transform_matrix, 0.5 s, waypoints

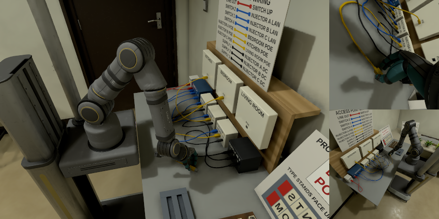R 380 -107 772, 16 -15 -97, 70 72 0, 22, tips 13 22 104, 20 57 105, 6 57 105. Base. Camera 221 -643 1455, 10 81 -58, 98 -18 -7
matrix: -0.699 0.697 0.160 0.380 0.680 0.717 -0.154 -0.107 -0.222 0.001 -0.975 0.772; gripper: 0.022; thumb: 0.013 0.022 0.104; index: 0.020 0.057 0.105; middle: 0.006 0.057 0.105
base: 0.000 0.000 0.000

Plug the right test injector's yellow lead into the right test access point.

matrix: -0.699 0.697 0.161 0.380 0.679 0.717 -0.156 -0.107 -0.224 0.000 -0.975 0.764; gripper: 0.017; thumb: 0.013 0.026 0.104; index: 0.020 0.053 0.105; middle: 0.006 0.052 0.105
